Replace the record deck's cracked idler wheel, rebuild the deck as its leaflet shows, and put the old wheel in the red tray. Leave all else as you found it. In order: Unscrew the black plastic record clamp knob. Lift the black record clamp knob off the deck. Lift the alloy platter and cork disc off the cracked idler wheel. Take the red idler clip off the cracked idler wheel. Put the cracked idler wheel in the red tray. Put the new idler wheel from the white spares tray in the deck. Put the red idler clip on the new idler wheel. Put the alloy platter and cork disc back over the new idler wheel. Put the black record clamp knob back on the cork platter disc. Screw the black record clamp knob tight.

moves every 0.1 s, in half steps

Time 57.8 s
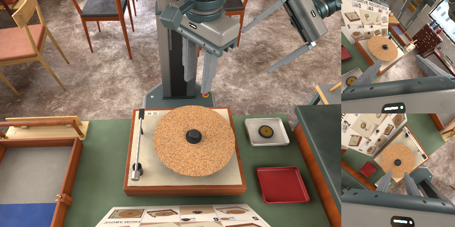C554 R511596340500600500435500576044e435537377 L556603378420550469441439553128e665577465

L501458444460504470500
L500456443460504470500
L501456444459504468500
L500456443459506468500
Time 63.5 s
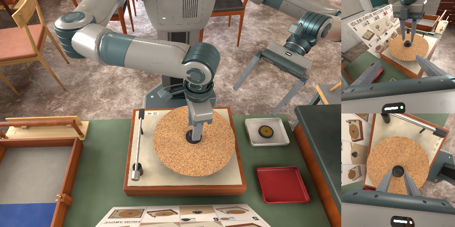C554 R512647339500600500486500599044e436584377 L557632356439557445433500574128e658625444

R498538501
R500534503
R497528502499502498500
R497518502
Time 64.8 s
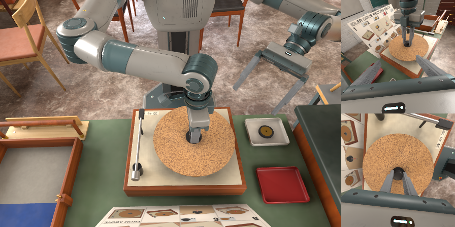C554 R512654339500600500492500600031e435588377 L557632356439557445433500574128e658626444

R498506501500454500490
R498506501500408500500
R498504501500372500500
R498504501500356500500
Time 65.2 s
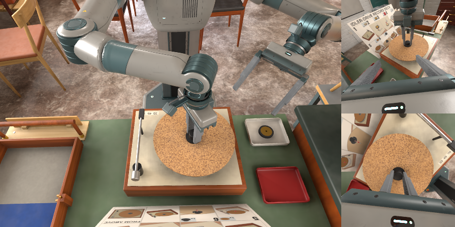C554 R512654339500600500447500585031e435588377 L557632356439557445433500574128e658626444

R498504501500350500500
R498504501500348500500
R498504501500346500500
R498502501500346500500
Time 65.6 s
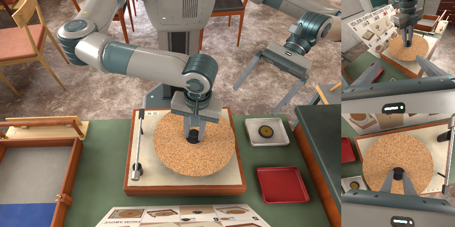C554 R512654339500600500402500519031e435589377 L557632356439557445433500574128e658626444

R497502502500346500500
R497502502500348500500
R497502502500348500500
R497502502500348500500
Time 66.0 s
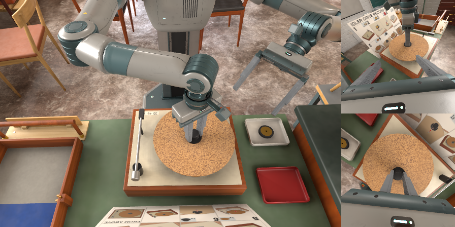C554 R512654339500600500420500440031e435590377 L557633356439557445433500574128e658626444

R497502502500346500500
R497500502500346500500
R497500502500346500500
R497500502500346500500
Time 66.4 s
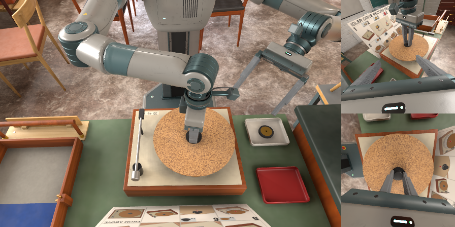C554 R512654339500600500491500400031e435591377 L557632356439557445433500574128e658626444

R497500502500348500500
R496500501500348500500
R496498501500348500500
R496498501500346500500
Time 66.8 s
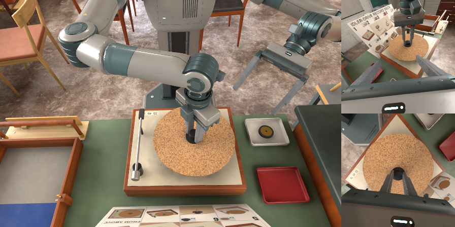C554 R512654339500600500568500426031e435591377 L557632356439557445433500574128e658626444

R496498501500346500500
R496498501500346500500
R497498500500348500500
R497498500500348500500
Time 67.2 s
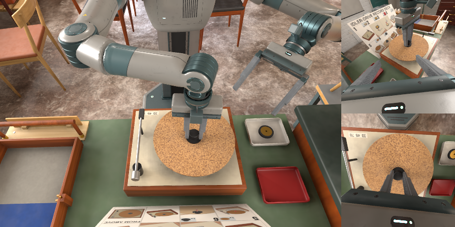C554 R512654339500600500600500501031e435591377 L557632356439557445433500574128e658626444

R497496500500348500500
R497496500500356500500
R498496501500394500500
R498496501500438500500
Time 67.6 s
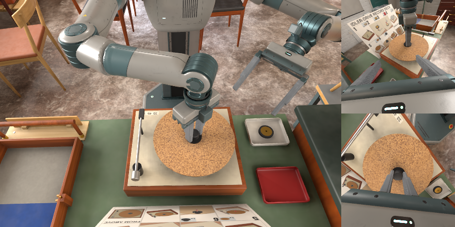C554 R512654339500600500575500566031e435592377 L557632356439557445433500574128e658626444

hold
hold
hold
hold
R498496501500506500513
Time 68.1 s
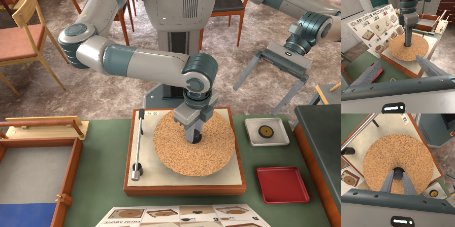C554 R512654339500600500570500571031e435592377 L557632356439557445433500574128e658625444

R498496501500518500500
R498496501500558500500
R497498502500598500500
R497500502500630500500
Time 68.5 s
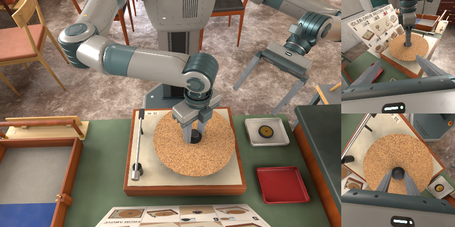C554 R512653339500600500585500552044e435591376 L557633356439557445433500574128e658625444

R497498502500644500500
R498498501500650500500
R498498501500650500500
R500498503499650498500
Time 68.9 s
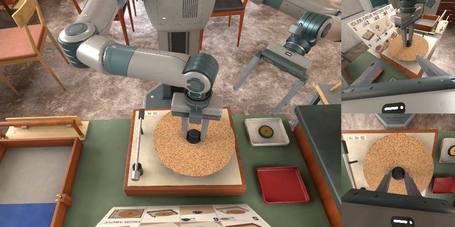C554 R512653339499600500597501475044e436591377 L557633356439557445433500574128e658625444

R500498503499650498500
R498498504499652498500
R497498502500652500500
R497498502500652500500
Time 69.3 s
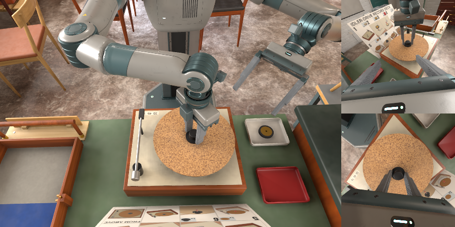C554 R512653339500600500547500412044e435591377 L557632356439557445433500574128e658625444

R498498501500652500500
R498498501500652500500
R498498501499650498500e504496499
R497498502499650498500
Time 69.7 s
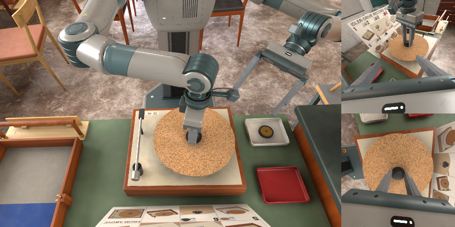C554 R512654339499600500466500406044e436591377 L557633356439557445433500574128e658626444

R498498504499650498500
R498498504500652500500
R498498501500652500500
R498498501500652500500
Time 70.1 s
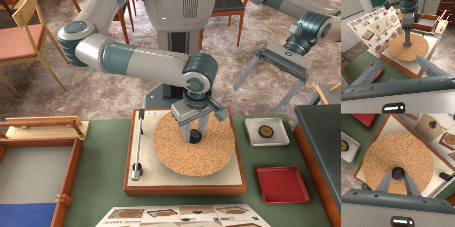C554 R512654339500600500408500462044e435590377 L557632356439557445433500574128e658626444

R498498501500650500500
R498498501500650500500
R497498502500650500500
R497498502500652500500
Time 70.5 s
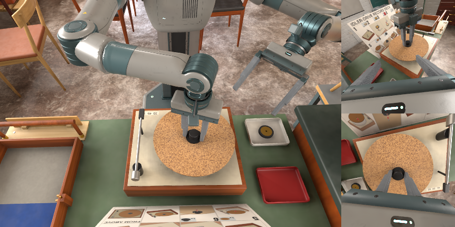C554 R512654339500600500409500542044e435589377 L557633356439557445433500574128e658626444

R498498504500652500500e503492500
R498498501500652500500
R498498501500644500500
R498498501500604500500
